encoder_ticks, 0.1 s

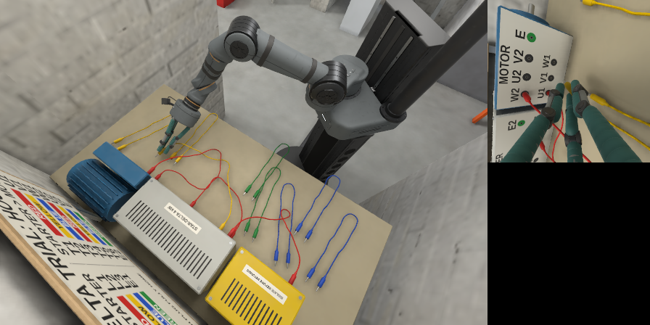R joints -33 59 63 90 -65 -52 -104, 766 25 77, 70 42 -57, 20 -89 -40, 15. Torso joints 821. Base. Camera 586 518 831, -13 -43 -90, -97 25 3
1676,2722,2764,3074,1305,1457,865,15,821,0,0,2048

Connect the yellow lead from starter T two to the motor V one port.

1736,2667,2770,3048,1230,1415,916,0,821,0,0,2048
